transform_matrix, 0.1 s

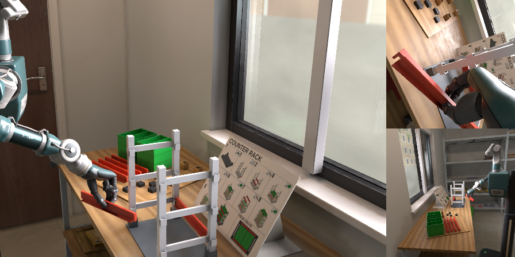R 393 -383 142, 22 -28 -93, 77 64 -1, 5, tips 15 37 124, 24 57 125, 7 57 125, -10 43 56, -22 42 51. Base. Camera 394 -1628 776, 21 93 -30, 98 -21 2
matrix: -0.599 0.769 0.222 0.393 0.715 0.639 -0.284 -0.383 -0.361 -0.011 -0.933 0.142; gripper: 0.005; thumb: 0.015 0.037 0.124; index: 0.024 0.057 0.125; middle: 0.007 0.057 0.125; ring: -0.010 0.043 0.056; little: -0.022 0.042 0.051
base: 0.000 0.000 0.000

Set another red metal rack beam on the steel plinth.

matrix: -0.402 0.905 0.137 0.427 0.848 0.425 -0.316 -0.422 -0.344 -0.010 -0.939 0.147; gripper: 0.000; thumb: 0.016 0.049 0.119; index: 0.022 0.051 0.122; middle: 0.006 0.051 0.122; little: -0.021 0.042 0.051
